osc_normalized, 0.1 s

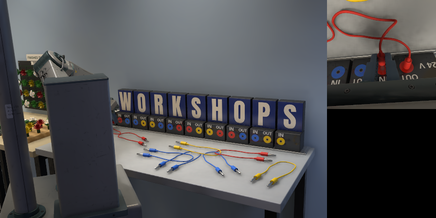R 750 -193 929, 30 -35 -89, 76 65 1, 13. Base. Camera -925 28 1371, 94 -27 -23, -29 -96 -5

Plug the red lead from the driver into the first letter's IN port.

[0.016, -0.021, 0.002, 0.000, 0.000, 0.000, 1.00, 0.000, 0.000, 0.001]
